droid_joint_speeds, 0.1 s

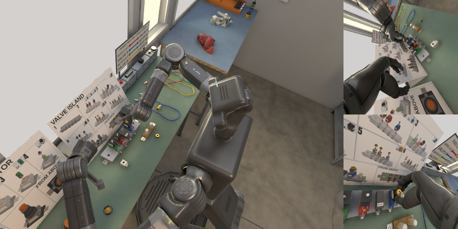R joints 102 18 -115 113 61 -89 131, 438 -66 102, 0 1 -100, 86 -52 -1, 19, tips 14 30 124, 24 64 125, 7 64 124, -10 43 56, -22 42 51. L joints 61 68 -47 116 97 -64 -56, 448 239 219, 46 1 -89, -2 100 0, 50, tips 15 -15 124, 24 -79 126, 6 -79 125, -10 -40 66, -22 -39 59. Torso joints 292. Base. Camera 92 487 1065, 14 -59 -79, -89 -43 17

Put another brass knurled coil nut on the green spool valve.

[0.19, 0.63, -0.24, 0.34, -0.60, 1.35, -1.72, 0.81, 0.000, 0.000, 0.000, 0.000, 0.000, 0.000, 0.000, 0.000, 0.000, 0.000, 0.000, 0.000, 0.000, 0.000, 0.000, 0.02, 0.01, 0.01, 0.00, 0.02, -0.02, 0.01, 0.48, 0.000, 0.000, 0.000, 0.000, 0.000, 0.000, 0.000, 0.000, 0.000, 0.000, 0.000, 0.000, 0.000, 0.000, 0.000, -0.011, 0.000, 0.000, 0.00]
